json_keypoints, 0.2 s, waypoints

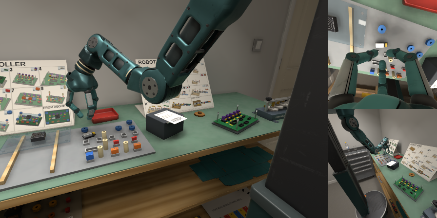R 495 261 104, -1 -1 -100, -28 -96 1, 25, tips 0 -21 152, 17 10 152, -18 11 153. Base. Camera -167 290 365, 83 -43 -36, -45 -89 3
{"arm": {"points": [495.7, 261.6, 223.7, 501.2, 282.1, 103.5, 488.9, 239.2, 103.9], "thumb": [0.0, -20.6, 152.0], "index": [17.5, 10.1, 152.2], "middle": [-18.3, 10.6, 152.8]}, "base": [0.0, 0.0, 0.000]}

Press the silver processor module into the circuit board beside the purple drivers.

{"arm": {"points": [496.6, 269.1, 224.1, 502.2, 290.6, 104.1, 490.5, 247.7, 104.1], "thumb": [0.0, -21.1, 152.0], "index": [17.6, 9.7, 152.3], "middle": [-18.1, 10.6, 152.8]}, "base": [0.1, 0.0, 0.000]}
